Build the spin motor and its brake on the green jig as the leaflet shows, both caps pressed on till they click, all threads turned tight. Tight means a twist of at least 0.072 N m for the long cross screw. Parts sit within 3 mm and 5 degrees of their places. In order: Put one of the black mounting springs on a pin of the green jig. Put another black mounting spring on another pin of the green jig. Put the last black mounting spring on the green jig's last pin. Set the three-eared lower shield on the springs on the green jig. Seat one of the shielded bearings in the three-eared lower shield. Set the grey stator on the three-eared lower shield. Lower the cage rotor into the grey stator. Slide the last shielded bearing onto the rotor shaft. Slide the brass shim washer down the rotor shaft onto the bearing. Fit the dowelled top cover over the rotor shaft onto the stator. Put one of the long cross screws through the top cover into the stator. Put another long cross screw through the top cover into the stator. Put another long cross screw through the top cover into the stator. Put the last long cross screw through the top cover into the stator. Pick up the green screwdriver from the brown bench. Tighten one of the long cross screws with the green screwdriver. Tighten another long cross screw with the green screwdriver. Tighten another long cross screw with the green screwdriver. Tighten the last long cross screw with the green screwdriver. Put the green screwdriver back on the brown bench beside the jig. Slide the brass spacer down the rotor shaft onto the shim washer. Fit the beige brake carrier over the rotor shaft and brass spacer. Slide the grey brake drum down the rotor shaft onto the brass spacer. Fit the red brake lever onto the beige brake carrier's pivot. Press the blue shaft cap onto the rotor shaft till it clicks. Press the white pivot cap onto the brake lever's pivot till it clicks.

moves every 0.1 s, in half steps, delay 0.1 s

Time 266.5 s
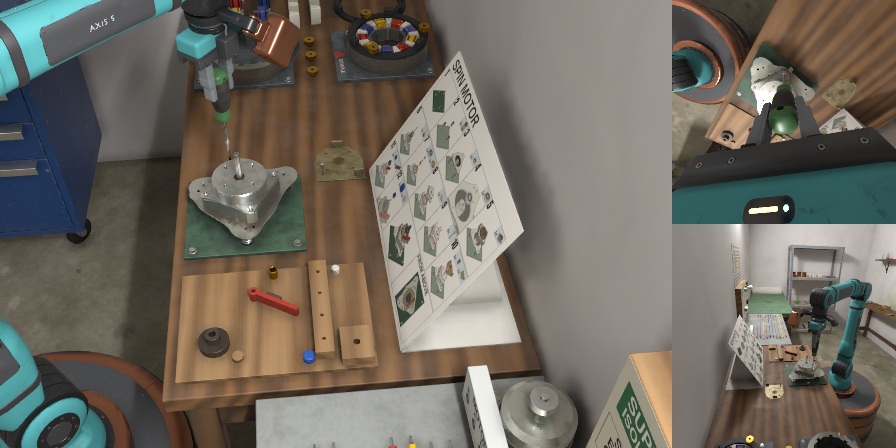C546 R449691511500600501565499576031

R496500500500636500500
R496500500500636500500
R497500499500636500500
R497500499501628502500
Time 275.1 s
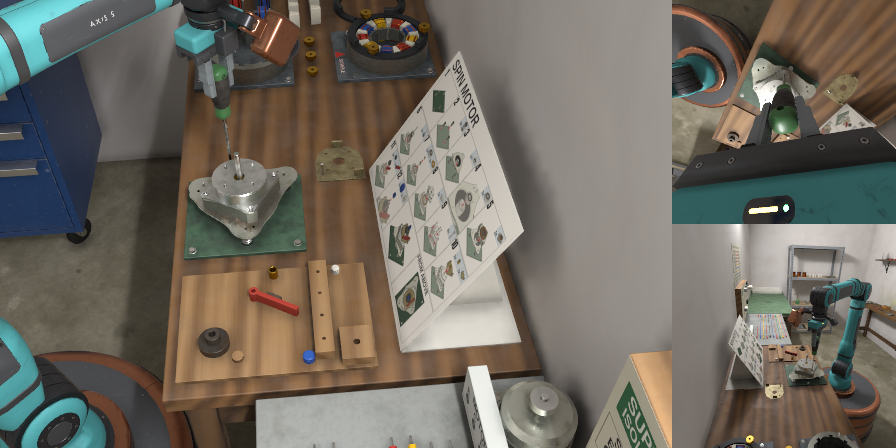C546 R449689512500600500554500584031

R500498500500364500500
R498498501500364500500
R498498501500364500500
R498498501502364499500
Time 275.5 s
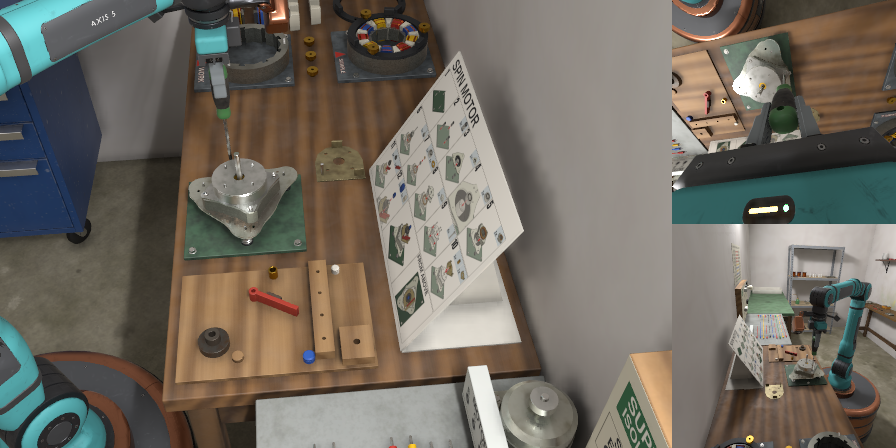C546 R449689512500600500477500597031

R498498501500364500500
R498496501500364500500
R498498501500364500500
R498498501500364500500
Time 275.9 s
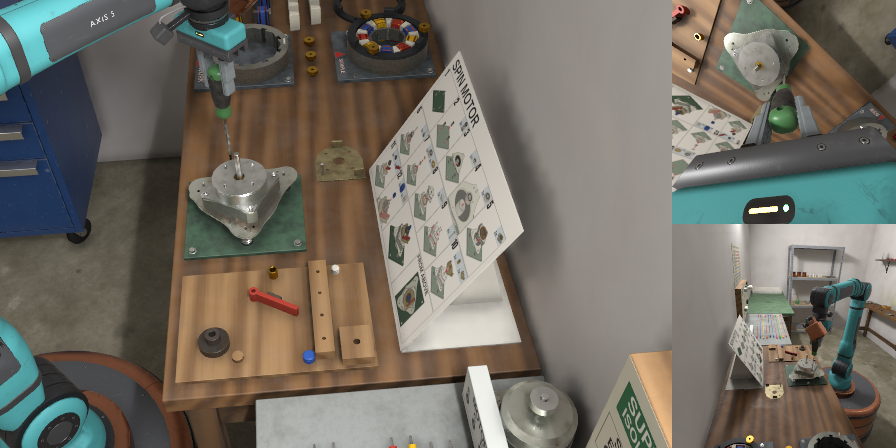C546 R449690512501600500414501550031

R496498500500364500500
R496498500498364501500
R495498498498364501500
R497498497498364501500
